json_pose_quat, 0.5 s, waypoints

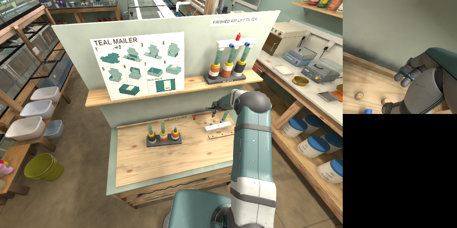R 733 44 1045, -1 0 -100, 100 4 -1, 42, tips 15 18 124, 21 75 125, 4 75 125. Base. Head 14 49. Camera 15 191 1808, 63 15 -76, 23 -97 0
{"arm": {"position": [0.733, 0.044, 1.045], "rotation": [0.003, -0.692, -0.722, 0.002], "gripper": 0.042, "thumb": [0.015, 0.018, 0.124], "index": [0.021, 0.075, 0.125], "middle": [0.004, 0.075, 0.125]}, "base": [0.000, 0.000, 0.000], "head": [0.236, 0.864]}

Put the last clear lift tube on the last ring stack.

{"arm": {"position": [0.821, -0.085, 1.016], "rotation": [-0.001, -0.753, -0.658, 0.000], "index": [0.022, 0.076, 0.125]}}
